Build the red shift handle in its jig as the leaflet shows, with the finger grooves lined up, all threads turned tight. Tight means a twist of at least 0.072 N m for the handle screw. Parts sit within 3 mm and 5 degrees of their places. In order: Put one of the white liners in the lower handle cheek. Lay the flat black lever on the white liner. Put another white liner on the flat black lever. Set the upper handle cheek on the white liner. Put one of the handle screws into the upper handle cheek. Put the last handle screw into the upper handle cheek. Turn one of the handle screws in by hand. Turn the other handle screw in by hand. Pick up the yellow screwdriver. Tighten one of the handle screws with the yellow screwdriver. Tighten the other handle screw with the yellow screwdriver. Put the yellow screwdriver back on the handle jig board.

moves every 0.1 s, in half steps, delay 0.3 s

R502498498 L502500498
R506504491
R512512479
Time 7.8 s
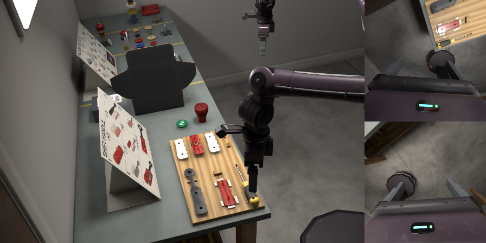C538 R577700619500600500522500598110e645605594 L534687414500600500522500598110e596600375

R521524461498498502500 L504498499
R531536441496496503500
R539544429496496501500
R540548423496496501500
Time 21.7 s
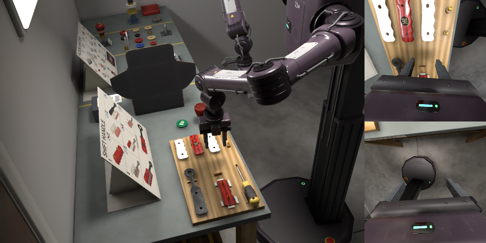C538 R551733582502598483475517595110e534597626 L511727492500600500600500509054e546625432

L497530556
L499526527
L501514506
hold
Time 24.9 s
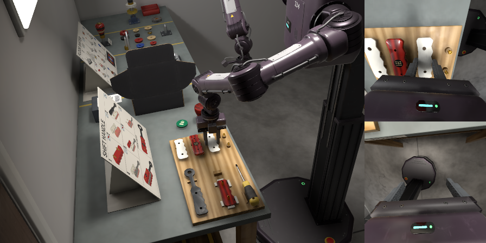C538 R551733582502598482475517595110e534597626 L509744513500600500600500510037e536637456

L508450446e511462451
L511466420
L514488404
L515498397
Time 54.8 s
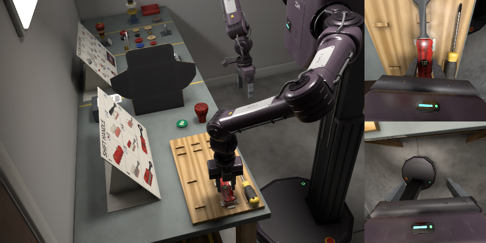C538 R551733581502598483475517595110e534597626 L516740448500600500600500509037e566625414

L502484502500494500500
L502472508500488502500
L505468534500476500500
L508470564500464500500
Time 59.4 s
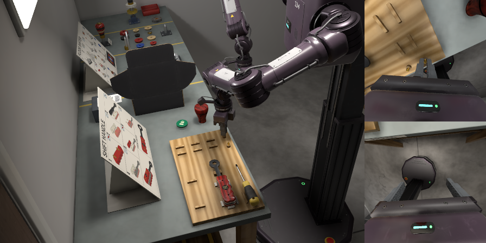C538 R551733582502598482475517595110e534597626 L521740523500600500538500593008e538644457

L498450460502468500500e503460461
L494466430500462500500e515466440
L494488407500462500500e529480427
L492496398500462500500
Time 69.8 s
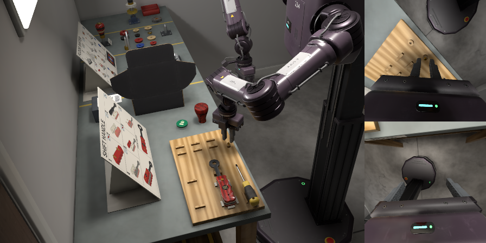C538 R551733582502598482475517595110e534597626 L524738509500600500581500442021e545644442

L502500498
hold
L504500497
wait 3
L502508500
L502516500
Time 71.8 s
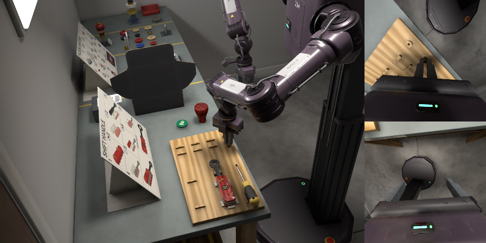C538 R551733582502598482475517595110e534597626 L525742508500600500581500442008e545646443

L499454486500460500500e489452488
L499452472500424500500e499456476
L498468447500404500500e520478457
L496486425500398500500e532478445
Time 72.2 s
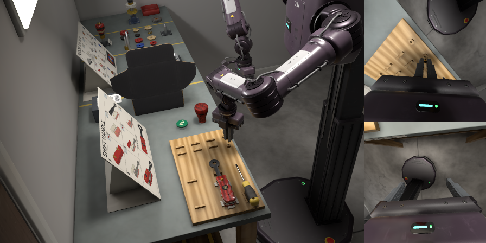C538 R551733582502598482475517595110e534598626 L524735508500600500585500447008e544641442

L495494411500396500500e541482441
L494496409502396500500e550490441
L495498411502394500500e553496447
L493498412500394498500
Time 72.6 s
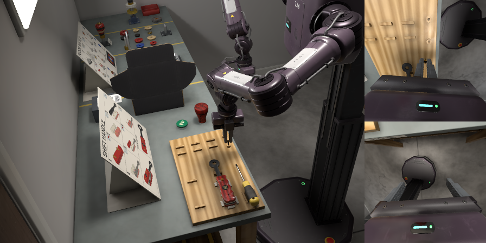C538 R551733582502598482475517595110e534597626 L523729495500600500598500517008e547634433

L493498412500396498500
L493498412500396500500
L493498412498396500500
L493496412498396500500e540490474
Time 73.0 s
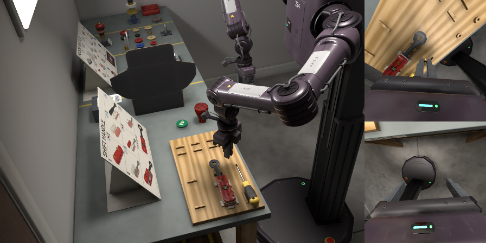C538 R551733581502598483475517595110e534597626 L521729475501600500555499584008e559633420

L493496414500396500500e540490476
L494498416500398502500e537494481
L496502425500408500500e532502486
L494506440500426500500e521506492
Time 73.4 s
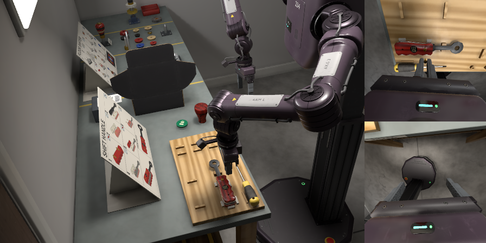C538 R551733581502598483475517595110e534598626 L519729453500600500468500595008e573631411

L499512465500458500500
L500514490498486500500
L502508500
hold
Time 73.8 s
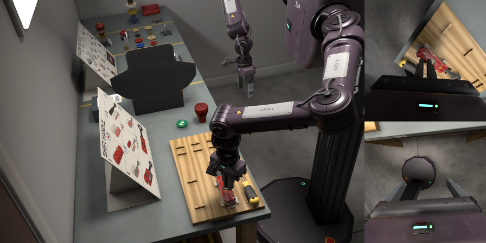C538 R551733581502598483475517595110e534597626 L518730440500600500424500566008e578631409

hold
L502498502
hold
hold
hold
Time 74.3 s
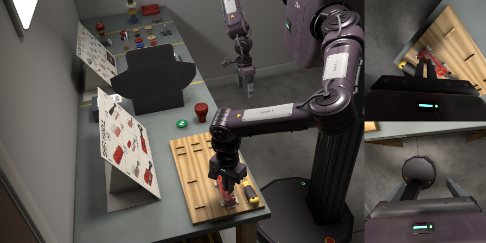C538 R551733581502598483475517595110e534597626 L518732439500600500423500564008e578632409

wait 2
L501498504
hold
L503498504
hold
L502498502
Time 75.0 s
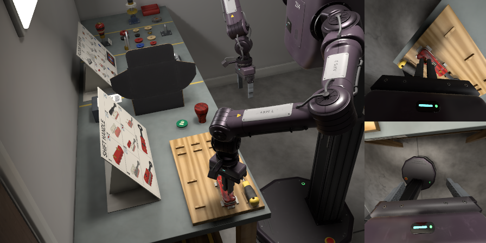C538 R551733581502598483475517595110e534598626 L518732439500600500423500564008e578632409

hold
L500504500500498498500
L500508500497500496500
L502510502
L502510502
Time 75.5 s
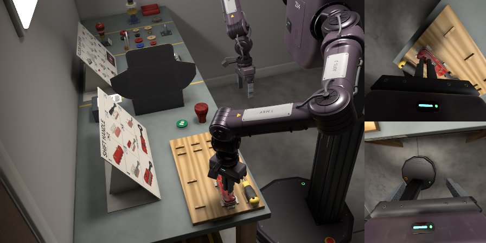C538 R551733581502598483475517595110e534598626 L518732440500600500423501564008e578632409

L502510502
L502510502
L502508502
L502506502
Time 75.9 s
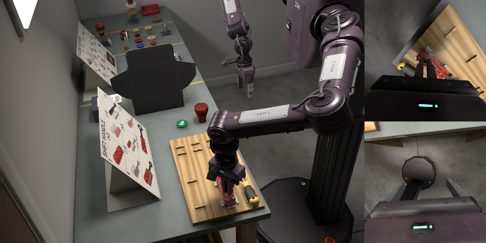C538 R551733581502598483475517595110e534598626 L517734440502600498423502564008e576633410

hold
hold
hold
hold
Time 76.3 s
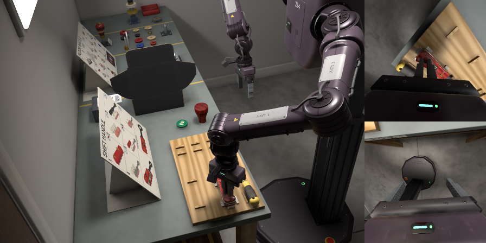C538 R551733581502598483475517595110e534598626 L518736440502600498423502564008e576634411

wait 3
L502502502
L502506502500504500500
L502506502500534500500
L502502500500566500500
L502502502500590500500
L502502502498606500500e492490502
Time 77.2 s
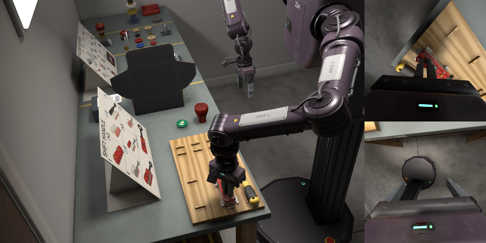C538 R551733581502598483475517595110e534597626 L518737440502600498426503567008e575634411

L500502502498612500500
L500502502500612500500
L500502502500612500500
L500502502500612500500e492488502
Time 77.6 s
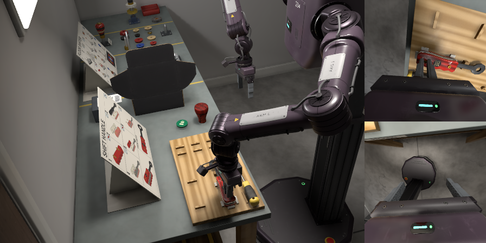C538 R551733581502598483475517595110e534598626 L518737440500600497488503599008e575632410

L502502502500612500500
L502502502500612502500
L502502502500612500500
L503502504498614500500e490486502
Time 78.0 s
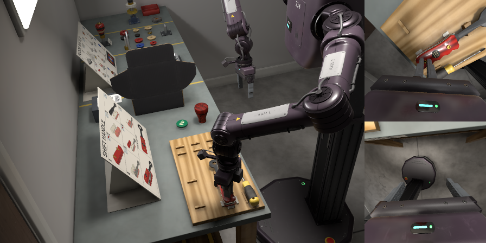C538 R551733581502598483475517595110e534598626 L518737439499600498558502581008e575630410

L503502504498614502500
L503502504500612500500
L503502504500612500500
L503502504500612500500
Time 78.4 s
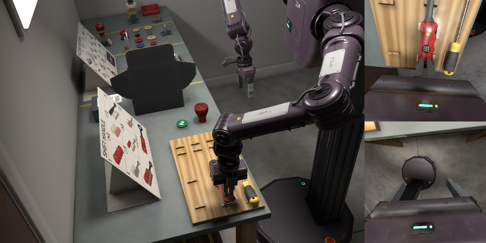C538 R551733581501598483475517595110e534598626 L518737439497600500600503499008e575627410

L503502504500612500500e487486505
L503502504500614500500
L503502504500614500500
L504502501500612500500
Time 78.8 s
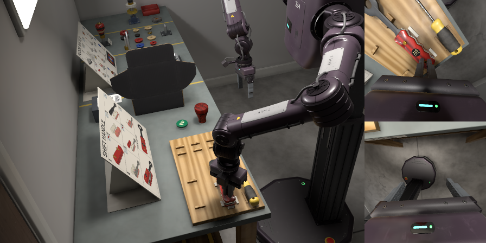C538 R551733581502598483475517595110e534598626 L517737439498600502573503432008e574626410

L504502501500612500500
L504502501500612500500
L504502501500614500500e489500506
L502502502500612500500
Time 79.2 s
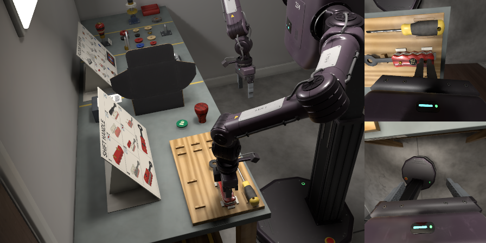C538 R551733581502598483475517595110e534597626 L517737439501600503486503401008e571623411

L502502502500612500500e487502509
L502502502500610500500
L502502502500598500500
L502502502500580500510
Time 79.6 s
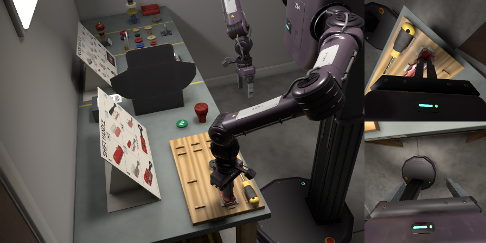C538 R551733581502598483475517595110e534598626 L517737440502600502422503437008e569622412

L502502502500548500508
hold
hold
hold
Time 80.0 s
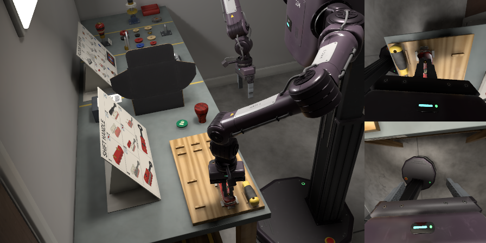C538 R551733581502598483475517595110e533598625 L518737440503600500401503510008e567621413

hold
L502498500500494502500
L502498500500466502500
L502498502500434500500
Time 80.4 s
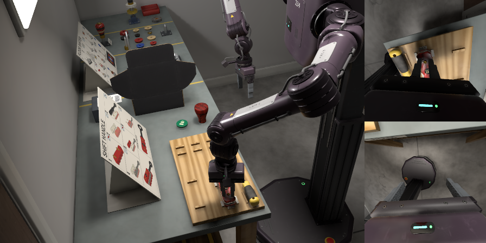C538 R551733581502598483475517595110e533598625 L517738440503600500401503513018e567621413

L502498502500410500500
L502498502500396500500e506510497
L502498502500390500500
L502498502500388500500
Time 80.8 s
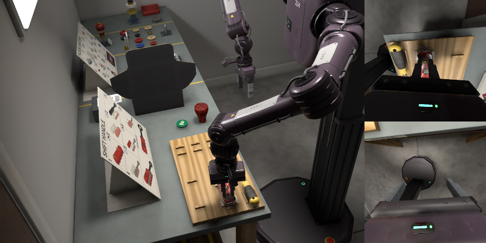C538 R551733581502598483475517595110e533597626 L517738440502600501402503478016e569623412

L502498502500388500500
L502498502500390500500
L500498502500390500500e504508499
L502498502500388500500
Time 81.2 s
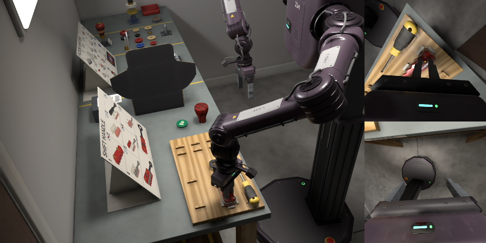C538 R551733581502598483475517595110e534597626 L517737440501600502442502418016e571625411

L500498502500388500500
L502500500500390498500
L502498500500390500500
L502498502500388500500e496506503
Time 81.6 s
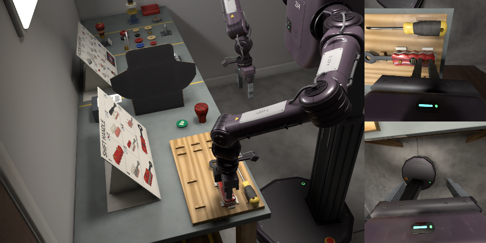C538 R551733581502598483475517595110e534597626 L517737440499600502523502403016e574627410

L502498502500388498500
L500496500500390498500
L502498502500390500500
L502498502500390500500
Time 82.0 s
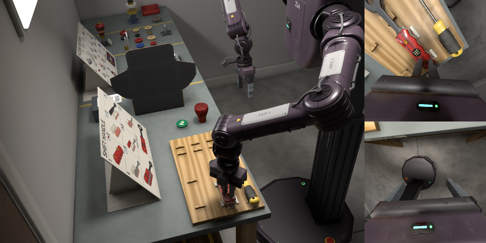C538 R551733581502598483475517595110e534597626 L517737440499600501589502454016e575629410

L504498499500388498500
L502498500500388500500e496506503
L502498502500390500500
L502498502502390500500
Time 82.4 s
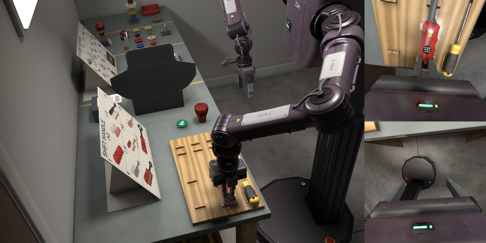C538 R551733581502598483475517595110e534598626 L517737440499600500589501546016e576632410

L502500502502390500500
L502498502500390500500
L502498502500388500500
L502498502502392500500e498506502
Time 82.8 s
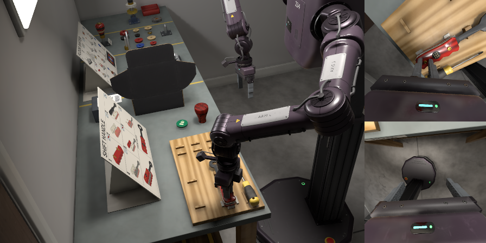C538 R551733581502598483475517595110e534598626 L518737439500600500524500597016e577634410

L502498502502404500500
L502498502500420500500
L502498502500452500500
hold
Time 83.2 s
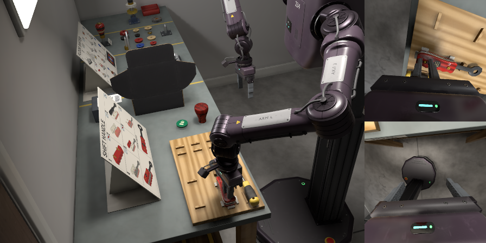C538 R551733581502598483475517595110e534597626 L518737440500600500445500583016e578636410

hold
hold
hold
hold
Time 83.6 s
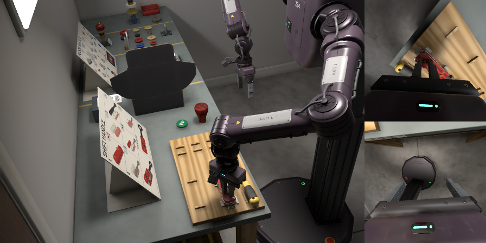C538 R551733581502598483475517595110e534598626 L517737440500600500423500563016e578637410

L502500500500500500484
hold
hold
hold
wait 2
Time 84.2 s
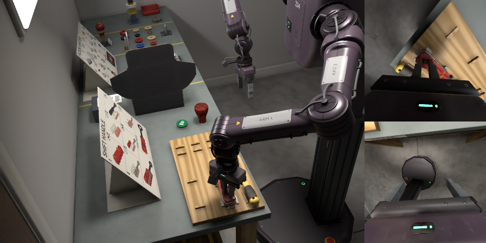C538 R551733581502598483475517595110e534598626 L517737439500600500423500564012e578637410

L502498502498506500500
L502498502498534500500
L502498502500566500500
L502498502500590500500e492488500
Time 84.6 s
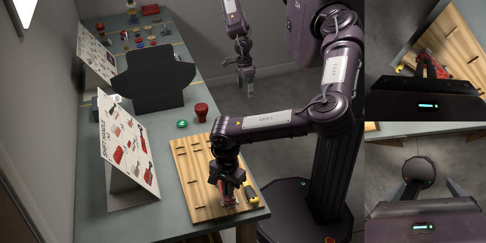C538 R551733581502598483475517595110e534598626 L517737439500600500424500565008e578637410

L504498501500604500500
L504498501500610500500
L502498502500612500500
L502498502500612500500
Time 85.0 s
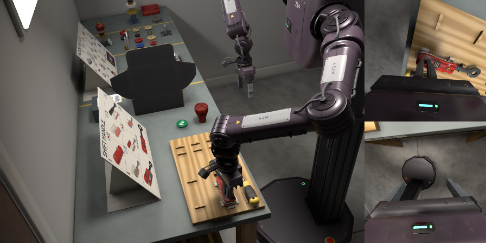C538 R551733581502598483475517595110e534598626 L517737439500600500468500595008e577635410

L502498502498610500500
L502498500498612500500e488486502
L502498500500612500500
L502498500500610500500
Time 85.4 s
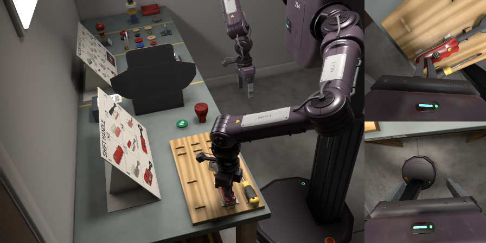C538 R551733581502598483475517595110e534597626 L518737440500600500559500581008e576634410

L502498500500610502500
L500498500498612502500
L500498500498612500500
L500498500498610500500e485488505
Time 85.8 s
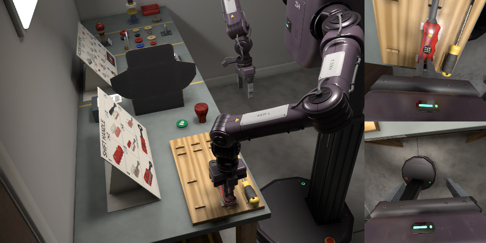C538 R551733581502598483475517595110e534598626 L518737440500600500598500519008e575631410

L500498500500610502500
L500498500500612502500
L500498502500612500500
L500498502498610500500e487488505
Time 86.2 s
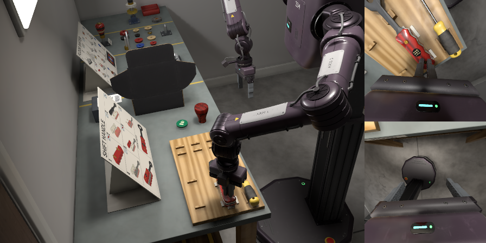C538 R551733581502598483475517595110e534598626 L518737439500600500572500431008e574629410

L500498502498610502500
L500498502500612502500
L500498502500612500500
L501498504500610500500e483486507
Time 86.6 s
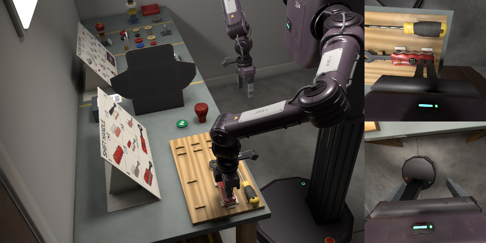C538 R551733581502598483475517595110e534598626 L518737439500600500506500400008e573627411

L501498504500612500500
L501498504500612500500
L503498504500608500500
L503498504500598502500
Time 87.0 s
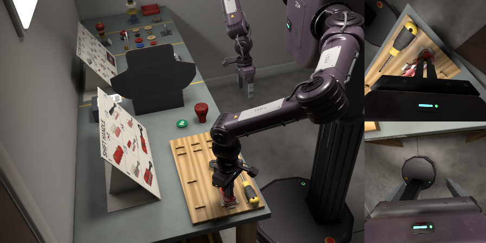C538 R551733581502598483475517595110e534597626 L518737439500600500429500430008e571624411

L503498504500582500510e485486507
L502498502500546500508
L502498502500514500500
L502498502500502500500
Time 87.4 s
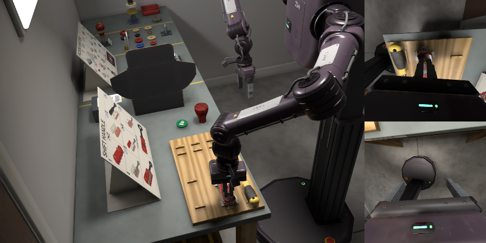C538 R551733581502598483475517595110e534598626 L517737439500600500400500501008e570622412

hold
hold
L502498502500494500500
L502498502500466500500
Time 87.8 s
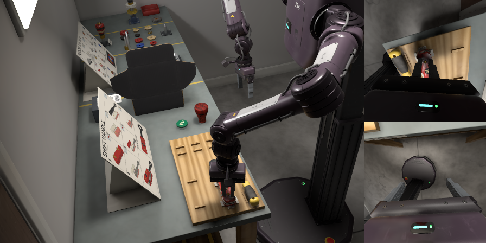C538 R551733581502598483475517595110e534597626 L517737440500600500401500514016e569620412

L502498500500432500500
L502498500500408500500
L504500501500394500500
L502500502500388500500
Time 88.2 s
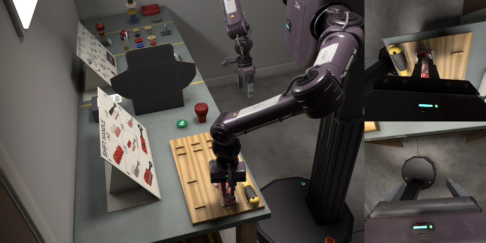C538 R551733581502598483475517595110e534597626 L518737440500600500400500496016e569621412

L500498502500388500500
L502498502500388500500e504510499
L502498500500388500500
L502498500500388500500
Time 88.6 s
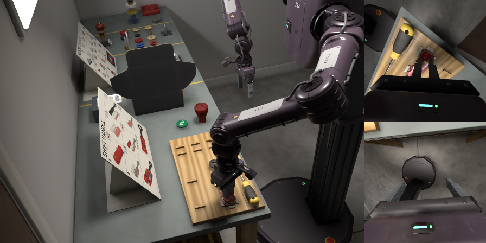C538 R551733581502598483475517595110e534598626 L518737440500600500434500425016e571624411

L502498502500390500500e502506500
L502498502500390500500
L500498502500388500500
L502498502500388500500
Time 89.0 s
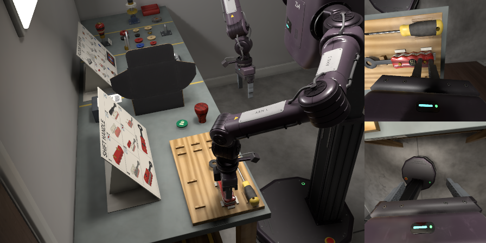C538 R551733581502598483475517595110e534598626 L518737439500600500514500401016e573627411

L502498502500388500500
L502498502500388500500
L502498502500388500500e498506502
L502498502500388500500
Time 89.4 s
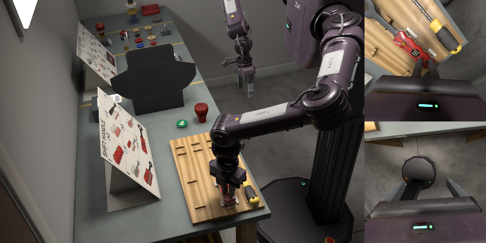C538 R551733581502598483475517595110e534597626 L518737439500600500589500455016e575630410

L500500502500388500500
L502500500500388500500
L502498502500388500500
L502498502500388500500e498508502
